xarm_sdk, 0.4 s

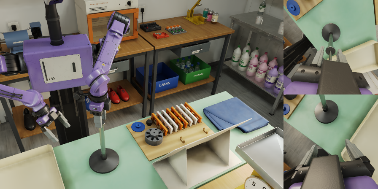R 391 -61 130, 35 44 -83, 78 -62 -1, 94. L 524 114 273, 0 0 -100, 85 -53 0, 44. Base. Camera 1311 -13 1006, -74 29 -60, 34 94 3
right.set_servo_cartesian([390.9, -61.0, 130.0, -179.6, -34.0, 51.1])
right.set_gripper_position(850)
left.set_servo_cartesian([523.5, 114.0, 272.9, -179.9, 0.2, 58.2])
left.set_gripper_position(395)
base.move(0.0, 0.0, 0.0)

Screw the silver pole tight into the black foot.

right.set_servo_cartesian([390.8, -61.1, 130.0, -179.6, -34.0, 51.1])
left.set_servo_cartesian([523.7, 113.8, 270.2, -179.8, 0.2, 99.7])
